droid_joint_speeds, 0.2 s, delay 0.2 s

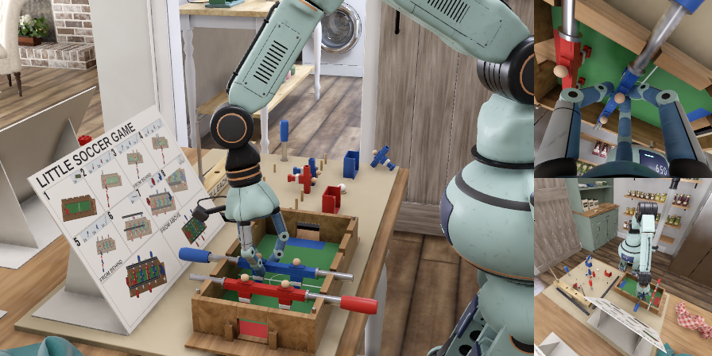R joints -29 47 96 13 44 114, 401 283 80, -24 9 -97, -11 -99 -7, 17, tips 0 -24 147, 12 8 144, -7 9 146. Torso joints 315. Base. Camera 125 1243 661, 25 -89 -39, -96 -26 -2

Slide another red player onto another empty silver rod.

[0.00, 0.00, 0.00, 0.00, 0.00, 0.00, 0.71, 0.000, 0.010, -0.001, -0.005, 0.001, 0.000, 0.028, -0.012, 0.007, 0.000, 0.000, 0.000, 0.00]
